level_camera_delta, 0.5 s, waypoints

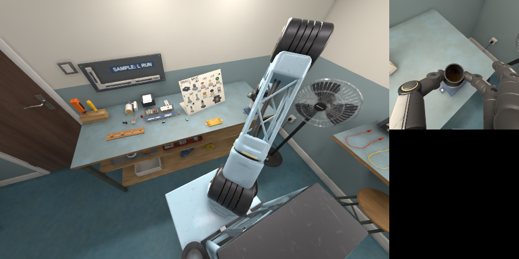R 518 699 873, 29 74 61, 91 -1 -42, 36, tips 0 -31 175, 30 95 176, 0 28 177, -30 96 176. Base. Camera 858, 0 79 61, 100 0 0

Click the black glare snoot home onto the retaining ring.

R499505500500500501499t500499500i500501500m500501501r500500500 B500500500
